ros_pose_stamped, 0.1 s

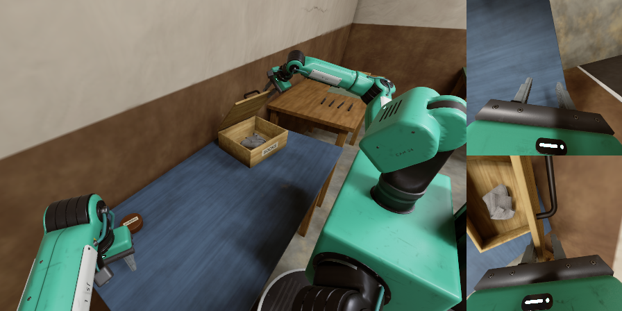R 616 -488 1079, 61 -13 -79, 77 -16 62, 28. L 502 414 953, -1 -1 -100, 45 89 -2, 50. Base. Camera 139 441 1473, 48 -64 -61, -81 -59 -1
right_pose: {position: {x: 0.6160, y: -0.4875, z: 1.0793}, orientation: {x: 0.734, y: 0.595, z: 0.206, w: 0.254}}
right_gripper: {position: 0.0284}
left_pose: {position: {x: 0.5020, y: 0.4139, z: 0.9526}, orientation: {x: -0.232, y: -0.973, z: 0.008, w: 0.001}}
left_gripper: {position: 0.0503}
base: {forward: 0.0000, left: 0.0000, turn_left: 0.000}

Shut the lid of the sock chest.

right_pose: {position: {x: 0.5794, y: -0.4802, z: 1.0473}, orientation: {x: 0.725, y: 0.587, z: 0.228, w: 0.279}}
right_gripper: {position: 0.0282}
left_pose: {position: {x: 0.5022, y: 0.4137, z: 0.9524}, orientation: {x: -0.232, y: -0.973, z: 0.008, w: 0.001}}
base: {forward: -0.0002, left: -0.0002, turn_left: 0.000}
